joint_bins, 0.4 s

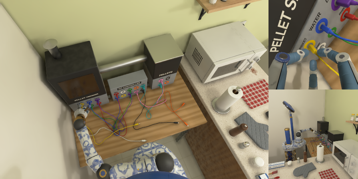R joints -85 96 -97 78 -91 -47 11, 628 416 142, 76 1 -65, -65 -1 -76, 23, tips 0 -20 146, 17 9 146, -17 10 146. Torso joints 587. Base. Camera 9 180 1335, 47 -15 -87, -32 -95 -1

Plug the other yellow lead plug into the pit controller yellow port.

113 134 112 147 101 103 170 44 128 128 128 127 128 128 128 128 128 128 128 128 128
